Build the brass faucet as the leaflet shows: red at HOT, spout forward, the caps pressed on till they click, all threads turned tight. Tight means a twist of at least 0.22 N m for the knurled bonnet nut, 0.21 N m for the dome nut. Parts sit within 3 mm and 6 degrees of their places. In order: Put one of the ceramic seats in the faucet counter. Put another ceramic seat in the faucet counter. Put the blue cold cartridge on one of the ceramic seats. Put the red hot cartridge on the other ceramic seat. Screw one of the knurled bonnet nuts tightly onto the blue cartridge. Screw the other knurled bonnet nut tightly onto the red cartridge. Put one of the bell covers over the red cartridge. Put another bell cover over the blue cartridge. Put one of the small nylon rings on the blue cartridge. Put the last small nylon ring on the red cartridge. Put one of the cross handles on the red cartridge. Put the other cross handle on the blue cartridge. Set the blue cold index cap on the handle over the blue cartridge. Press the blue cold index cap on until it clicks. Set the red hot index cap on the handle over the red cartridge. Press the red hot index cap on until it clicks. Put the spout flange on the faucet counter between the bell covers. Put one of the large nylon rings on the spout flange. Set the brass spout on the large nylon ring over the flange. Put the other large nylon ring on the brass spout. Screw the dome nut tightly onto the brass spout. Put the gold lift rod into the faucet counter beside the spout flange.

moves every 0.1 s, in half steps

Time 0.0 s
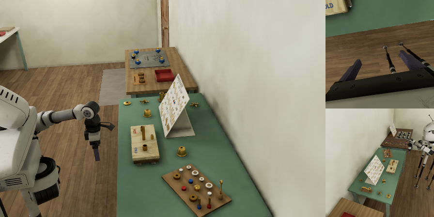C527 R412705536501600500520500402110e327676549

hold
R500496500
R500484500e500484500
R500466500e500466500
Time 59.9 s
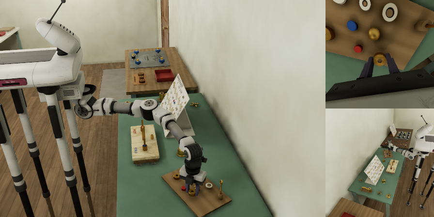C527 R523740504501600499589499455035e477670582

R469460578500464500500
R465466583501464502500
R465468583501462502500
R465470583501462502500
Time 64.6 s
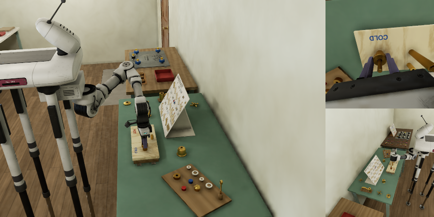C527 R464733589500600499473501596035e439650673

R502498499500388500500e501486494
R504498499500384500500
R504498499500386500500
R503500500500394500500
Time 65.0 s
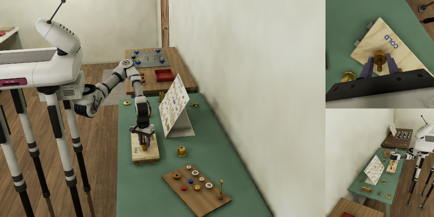C527 R464733589500600499407500537036e440647671

R502500499500432500500
R500502497500474500500
R502502499
hold
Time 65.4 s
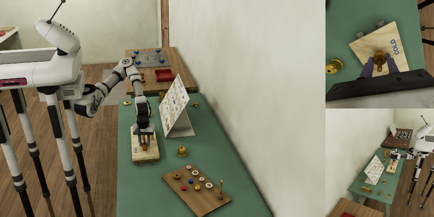C527 R464733589500600500400500508035e440645670

hold
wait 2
R502502499498544501500
R502502499498590501500
R502502499500610500500
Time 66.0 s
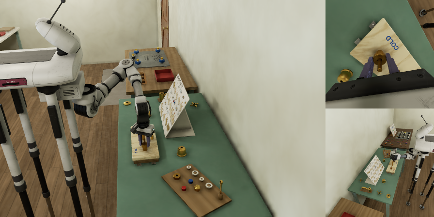C527 R464733589500600499412500547035e440646671

R502502499500612500500
R502502499500614500500e503526508
R502502499498614501500
R502502499498614501500
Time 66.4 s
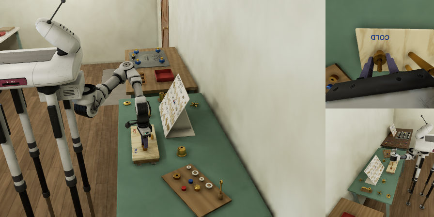C527 R464733589499600499474501597035e440651673

R502502499500612500500
R502502499500612500500
R502502499500614500500
R502502499500614500500
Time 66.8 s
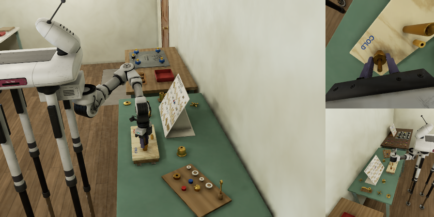C527 R464733589500600499553501585035e440654673

R502502499498614501500
R502502499498614501500
R502502499500614500500
R500502497500614500500
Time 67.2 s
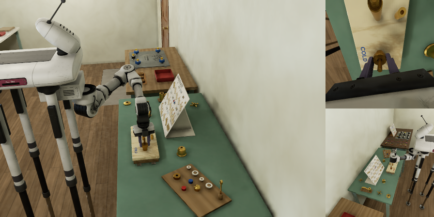C527 R464733589500600500598500519035e440656674

R500502497498614501500
R500502497498614501500e502524503
R500502497498614501500
R500502497498612501500
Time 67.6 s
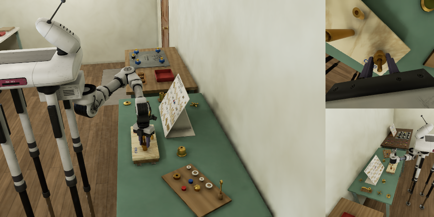C527 R464733589500600499581500441035e440660675

R500502497498612501500
R500502497500614500500
R500502497500614500500
R500502497498614501500
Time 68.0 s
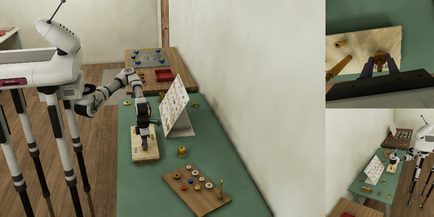C527 R464733589500600499512499401035e441661675

R500502497498614501500
R502502499500614500500
R502502499500614500500
R502504499500614500500
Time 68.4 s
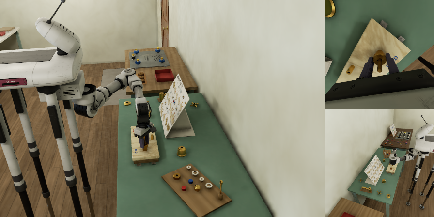C527 R464733589499600499436499424035e441663675

R502504499500606500511e501516504
R500504500500570500500
R500504500500526500500
R500504500500466500500
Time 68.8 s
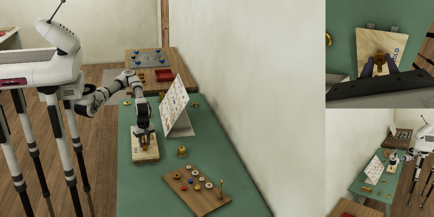C527 R464733589500600499412499452037e441665675

R500504500500418500500
R500500500500396500500
R500498500500392500500
R500500500500390500500
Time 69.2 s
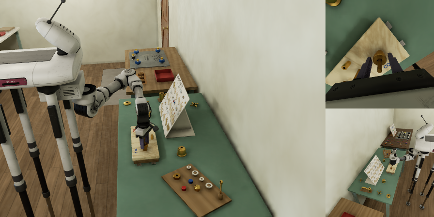C527 R464733589499600499470499405046e441663675

R500500500500390500500
R500500500500390500500
R500500500500392500500
R500500500500392500500e498498501
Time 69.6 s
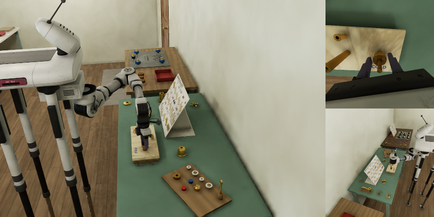C527 R464733589499600499548499412046e440661675

R500500500500390500500
R500500500502390499500
R500500500502390499500
R500500500500392500500
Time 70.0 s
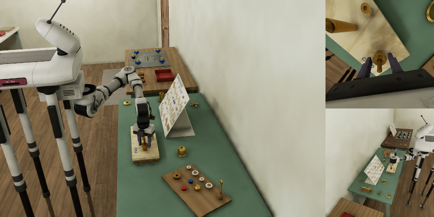C527 R464733589500600500597500475046e441659674

R500500500500392500500
R500500500500390500500
R500500500500390500500
R500500500500390500500e499494498
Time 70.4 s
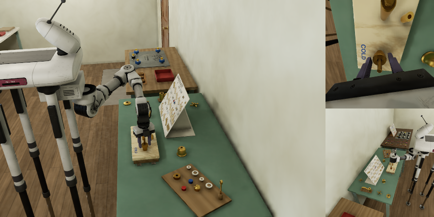C527 R464733589499600499585501552046e440656674

R500500500500390500500
R500500500500392500500
R500500500502392499500
R500500500502390499500
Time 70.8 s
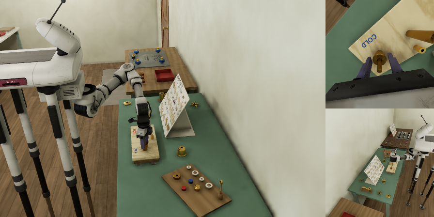C527 R464733589499600499521501598046e440654673

R500500500500390500500
R500500500500390500500
R500500500500392500477e499492498
R500500500500392500500
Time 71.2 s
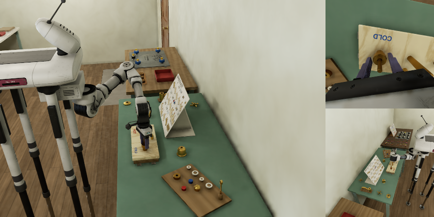C527 R464733589499600499444501583046e440651673

R500500500500398500500
R500500500502436499500
R500500500502476499500
hold
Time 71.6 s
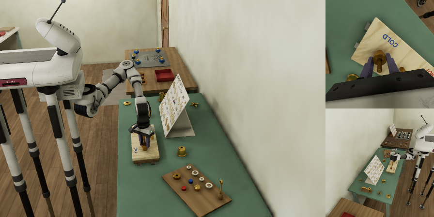C527 R464733589500600499416500555035e440649672

hold
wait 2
R499500498500546500500
R499500498500590500500
R500500500500608500500
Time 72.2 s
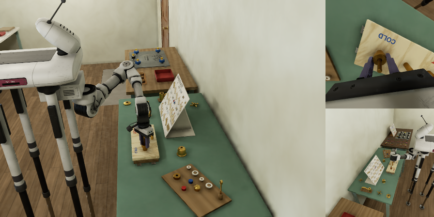C527 R464734589500600499438500578035e440650672

R500500500500610500500
R500500500500608500500e500522507
R499500498500608500500
R500500500501610502500
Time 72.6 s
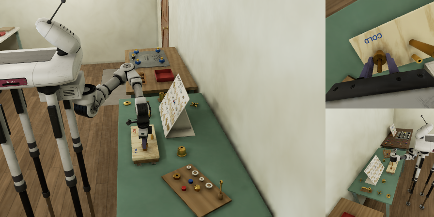C527 R464734589500600499513501599035e440654673

R500500500501610502500
R500500500500610500500
R500500500498608501500
R500500500500608500500
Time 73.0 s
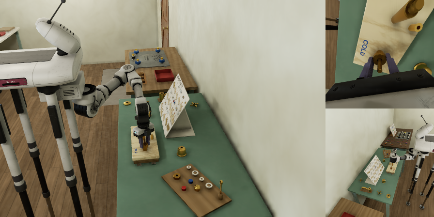C527 R464734589500600499581501559035e440656674

R500500500500610500500
R500500500498610501500
R500500500500608500500
R500500500500608500500e501520504
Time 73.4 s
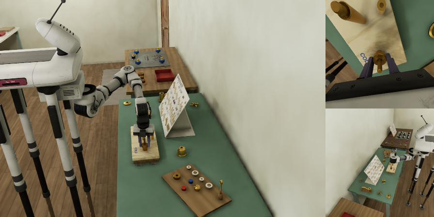C527 R464734588500600499598500482035e440658674

R500500500501610502500
R500500500500610500500
R500500500500610500500
R500500500501610502500
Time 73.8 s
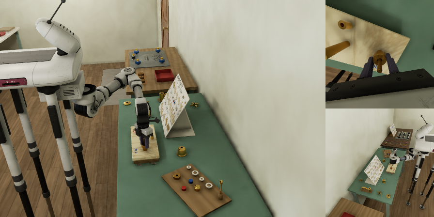C527 R464734589500600499555499416035e440661675

R500500500500608500500
R500500500500608500500
R500500500500610500500
R500500500500610500500
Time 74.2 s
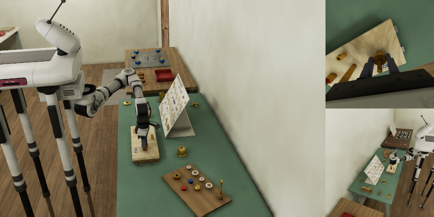C527 R464734589500600499478499403035e440663675

R500500500500608500500
R500500500500608500500e500512503
R500500500500602500511
R500500500500568500500
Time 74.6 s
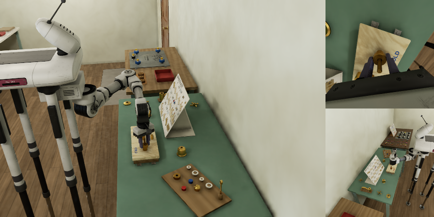C527 R464734589500600499415499447035e440665676

R500500500500524500500
R500500500500466500500
R500500500500418500500
R500500500500396500500
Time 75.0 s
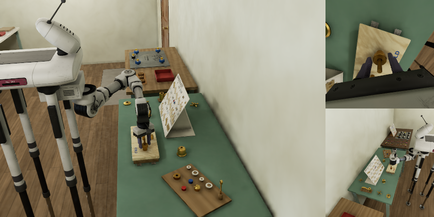C527 R464734589500600499420499441046e440664675

R500500500500394500500
R500500500500394500500
R500500500500394500500
R500500500500392500500e500498500
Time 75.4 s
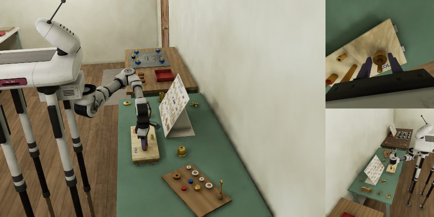C527 R464734589500600499495499400046e440662675

R502500499500392500500
R502500499500394500500
R500500500500394500500
R500500500500394500500
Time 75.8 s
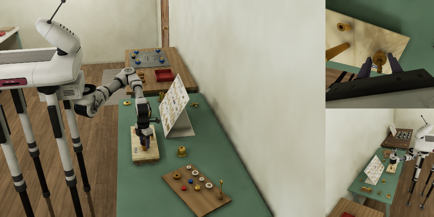C527 R464734589500600499568500426046e441661675

R500500500500394500500
R500500500500394500500
R500500500500392500500
R500500500500392500500e498496501
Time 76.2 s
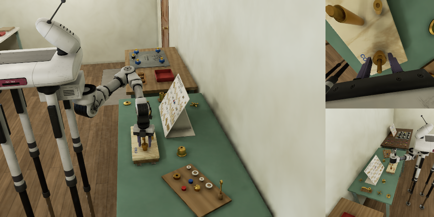C527 R464734589499600499600501496046e440658674

R500500500500394500500
R500500500500394500500
R500500500502394499500
R500500500502394499500
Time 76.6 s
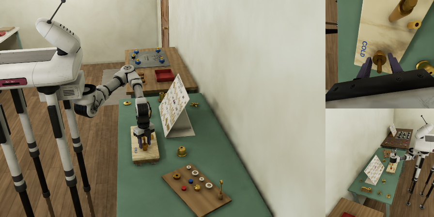C527 R464734589500600499573501568046e440656674

R500500500500394500500
R500500500500392500500
R500500500500392500477
R500500500500394500500
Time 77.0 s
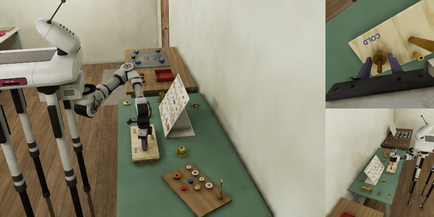C527 R464734589499600499502501600046e440653673

R500500500500402500500e499492498
R500500500500438500500
R500500500500476500500
hold
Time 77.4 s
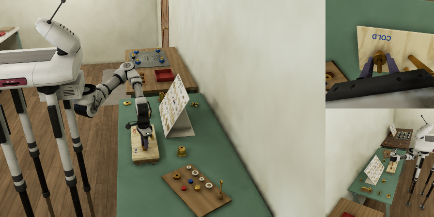C527 R464734589499600499456501590035e440652673

hold
hold
hold
R500500500500544500500
R500500500500588500500
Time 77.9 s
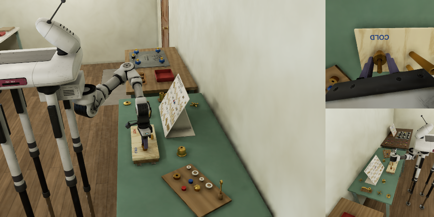C527 R464734589499600499476501597035e440653673

R500500500500604500500
R500500500500606500500
R500500500500606500500
R500500500500606500500e501516504
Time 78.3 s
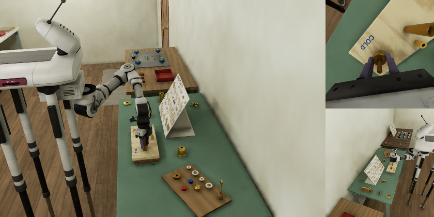C527 R464734589500600499552501586035e440655673

R500500500500606500500
R500500500498606501500
R500500500498606501500
R500500500498606501500
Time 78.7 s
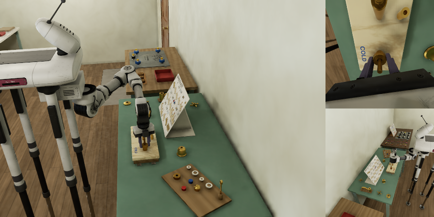C527 R464734589500600499597500524035e440658674

R500500500500606500500
R500500500500606500500
R500500500500606500500e501516502
R500500500500606500500
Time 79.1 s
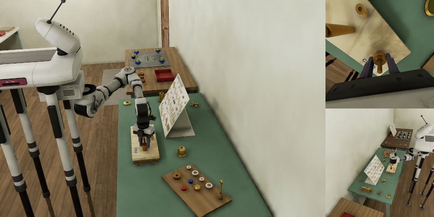C527 R464734589500600499586500449035e440660675

R500500500500606500500
R500500500500608500500
R500500500501608502500
R500500500501606502500
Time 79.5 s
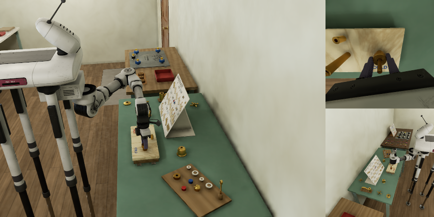C527 R464734589500600499523499403035e440662675

R500500500500606500500
R500500500500606500500
R500500500500606500500e501516502
R500500500500606500500
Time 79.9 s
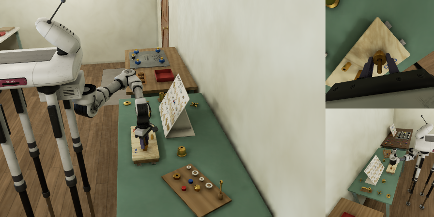C527 R464734589500600499448499415035e441664675

R500500500500606500500
R500500500500600500511
R500500500500566500500
R500500500500522500500
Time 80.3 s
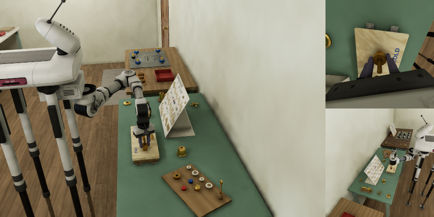C527 R464734589500600499410499457035e441665676

R500500500500464500500
R500500500500418500500
R500500500500398500500
R500500500500394500500
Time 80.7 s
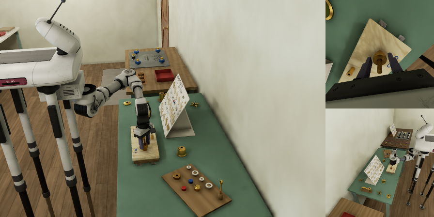C527 R464734589500600499440499420046e441664675

R500500500500392500500
R500500500500392500500
R500500500500394500500
R500500500500394500500
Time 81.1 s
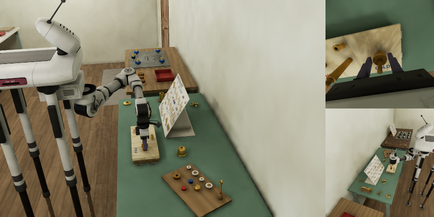C527 R464734589500600499525499403046e441662675

R500500500500394500500e498496501
R500500500500394500500
R500498500500394500500
R500498500500392500500
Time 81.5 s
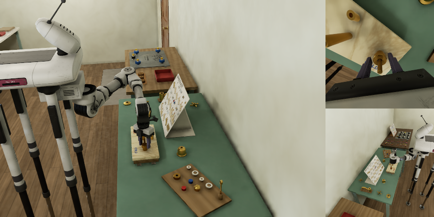C527 R464734589499600499586500449046e440660675

R500500500500392500500
R502502499500394500500e500494500
R500500500500394500500
R500500500500394500500
